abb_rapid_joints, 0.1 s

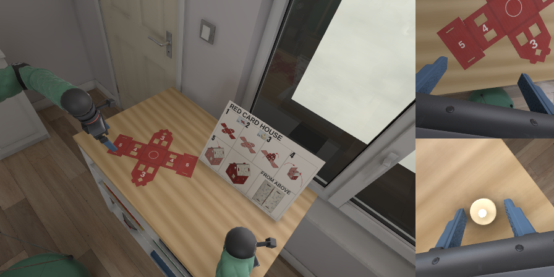R joints 47 60 -45 103 -126 86 50, 814 -479 18, 35 -11 -93, -31 -95 0, 59. L joints 65 48 -61 133 -113 102 66, 615 146 135, 30 -5 -95, -17 -99 0, 110. Torso joints 600. Camera 486 -501 864, 47 45 -76, 78 -61 12
T_ROB_R: MoveAbsJ [46.5,60.0,-45.0,103.2,-125.5,85.6,50.4], vmax, fine, tool0;
T_ROB_R: g_MoveTo 59.0;
T_ROB_L: MoveAbsJ [65.0,47.6,-60.7,133.4,-112.8,101.8,66.1], vmax, fine, tool0;
T_ROB_L: g_MoveTo 110.0;
Set_torso [599.8];

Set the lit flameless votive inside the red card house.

T_ROB_R: MoveAbsJ [46.5,59.9,-45.0,103.3,-125.5,85.6,50.5], vmax, fine, tool0;
T_ROB_R: g_MoveTo 53.0;
